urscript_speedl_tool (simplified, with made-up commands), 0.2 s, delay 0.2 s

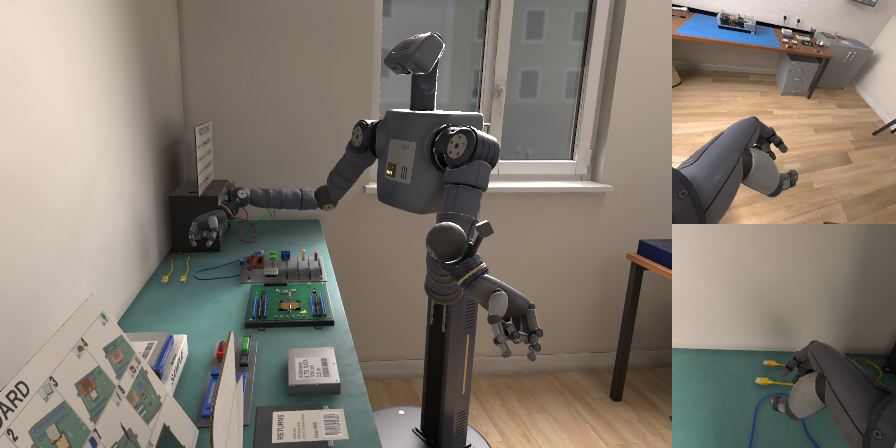R -428 478 1598, 1 68 -73, -100 0 -1, 17, tips 15 24 125, 15 70 125, 6 43 74, -10 40 66, -21 39 59. L 305 407 768, -2 70 -72, -97 -19 -16, 17, tips 15 -24 124, 15 -69 125, 6 -43 74, -9 -40 65, -22 -39 59. Base. Camera 577, 0 25 97, 100 -1 0

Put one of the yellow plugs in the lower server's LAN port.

right: speedl(in_tool([-0.028, 0.031, 0.088, 0.00, 0.00, 0.00]), a=5)
right: rq_move(210)
right: set_thumb([0.000, 0.000, 0.000])
right: set_index([0.000, 0.000, 0.000])
right: set_middle([0.000, 0.000, 0.000])
right: set_ring([0.000, 0.000, 0.000])
right: set_little([0.000, 0.000, 0.000])
left: speedl(in_tool([0.000, 0.000, 0.000, 0.00, 0.00, 0.00]), a=5)
left: rq_move(210)
left: set_thumb([0.000, 0.000, 0.000])
left: set_index([0.000, 0.000, 0.000])
left: set_middle([0.000, 0.000, 0.000])
left: set_ring([0.000, 0.000, 0.000])
left: set_little([0.000, 0.000, 0.000])
set_base([0.000, 0.000, 0.00])
